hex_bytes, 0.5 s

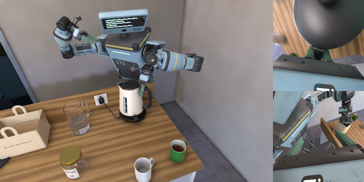R -312 298 1074, 83 56 -7, 4 -18 -98, 110. L 7 535 767, -25 94 -24, 26 30 92, 23. Camera 1626, -3 56 83, 100 5 0

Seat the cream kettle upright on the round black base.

8008008008008008000007F38078097F880A7FCFF2
